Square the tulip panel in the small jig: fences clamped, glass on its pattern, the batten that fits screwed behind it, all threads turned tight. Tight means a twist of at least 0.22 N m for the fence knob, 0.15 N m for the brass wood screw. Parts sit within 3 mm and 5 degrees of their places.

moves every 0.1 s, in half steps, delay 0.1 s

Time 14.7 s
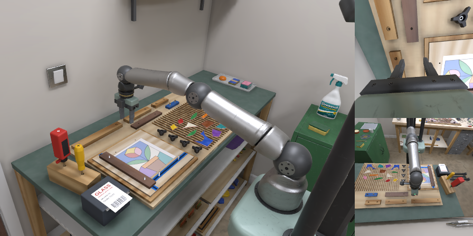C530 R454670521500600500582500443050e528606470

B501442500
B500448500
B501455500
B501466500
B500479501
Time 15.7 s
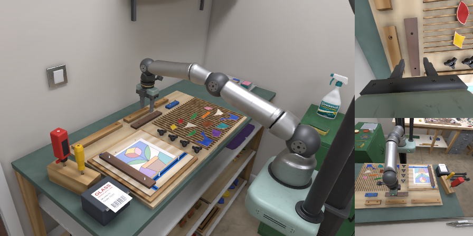C530 R473669548500600500582500443050e549606499

hold
R502520502
R502542504
R502554504
R502552502
R502544502
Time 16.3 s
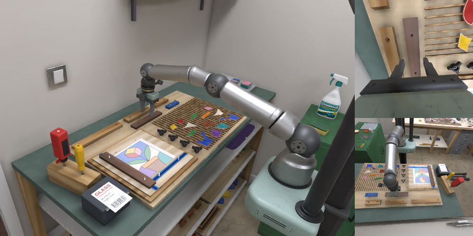C530 R473677548500600500582499443050e549608500

R500534500
R500518500
R500506498
hold
R498500500
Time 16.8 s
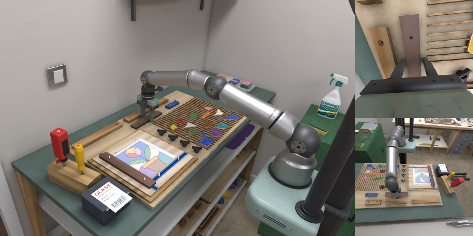C530 R473685548500600500582500443050e548610501

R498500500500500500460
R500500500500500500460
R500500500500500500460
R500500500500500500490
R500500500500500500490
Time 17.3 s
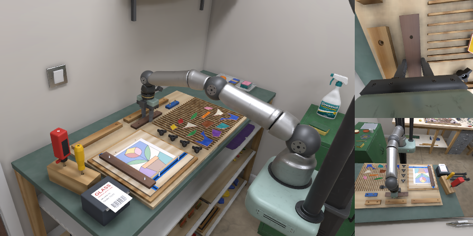C530 R473685548500600500582500443037e548611501

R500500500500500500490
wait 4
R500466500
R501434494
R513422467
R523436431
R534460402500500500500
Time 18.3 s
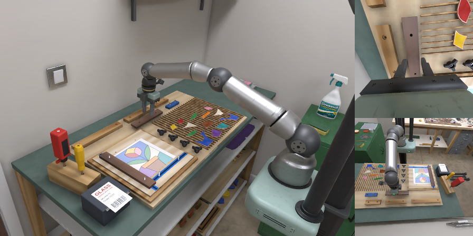C530 R475672543500600500582500443031e550600499

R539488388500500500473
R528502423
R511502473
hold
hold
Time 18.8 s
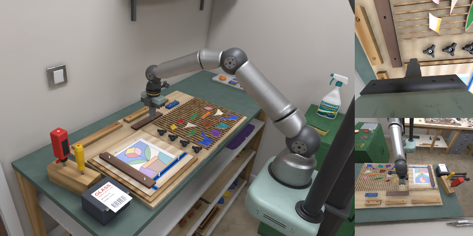C530 R481669525500600500582500443000e558577489

R498500502500500500540
R492502525500500500540
R483502548500500500540
R475504569500500500513
R470504579
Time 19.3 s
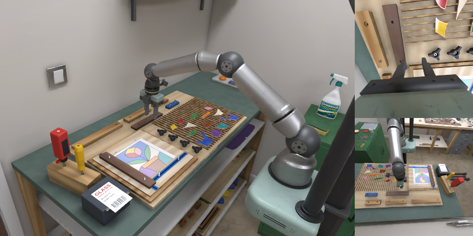C530 R479669532500600500582500443046e556581491

R475504571
R481504552500500500500
R491500527
hold
hold
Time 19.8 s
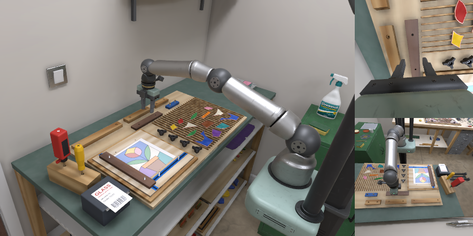C530 R474669546500600500582500443046e550601498

hold
R495522494500500500504
R493542489
R493552487
R493550487
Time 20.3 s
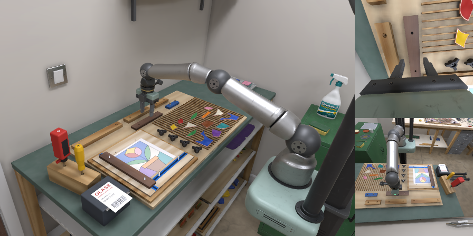C530 R473675545500600500582500443050e549602498

R495546490
R498536496
R500518500
R500506500
hold
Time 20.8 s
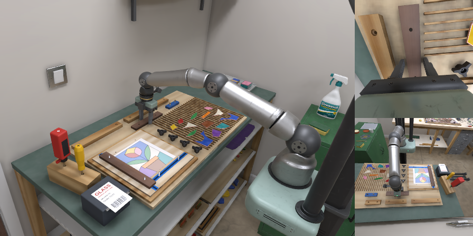C530 R472685543500600500582500443050e548606498

R500500500500500500460
R500500500500500500460
R500500500500500500461
hold
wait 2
R500468500
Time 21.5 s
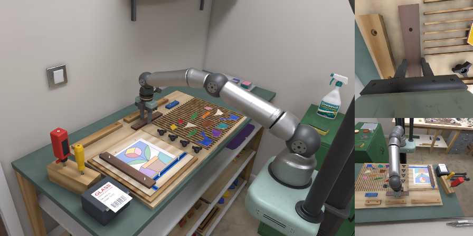C530 R472685543500600500582500443037e548606498

R502436496
R511424469
R522434436
R533458406
R539486390e537398452
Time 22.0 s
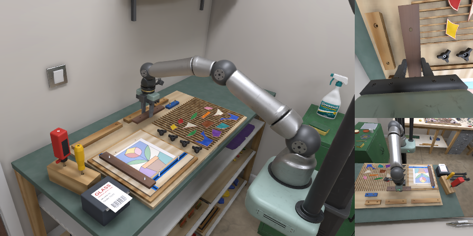C530 R475669533500600500582501443037e551590493

R541498383e535414452
R542500381
R544500381
R542500381
R543500383
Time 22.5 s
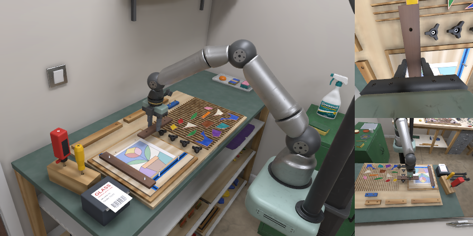C530 R487669501500600500582501443037e561566478

R541500383
R541500383
R540500381
R541500383
R539502390e522478460
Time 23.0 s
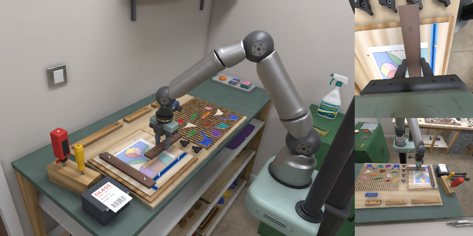C530 R498669468500600500582500443037e568555462

R530518417
R517532450
R506524477
R503508494
hold
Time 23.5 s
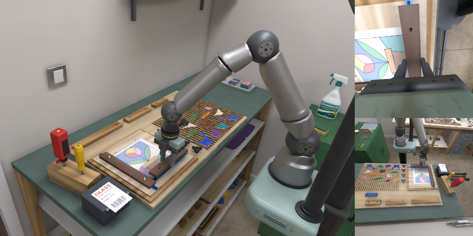C530 R504674451500600500582500443037e570553455

R498500500500498500500
R498500500
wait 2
R500502500
R500506500
R500510500
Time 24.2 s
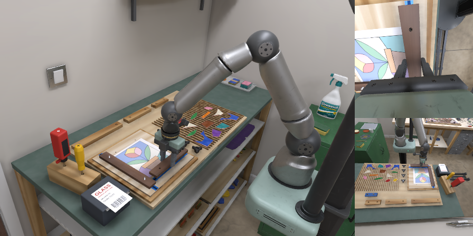C530 R504674451500600500583500444037e569553455

R500510502
R500510502
R500508500
R500510500
R500510500
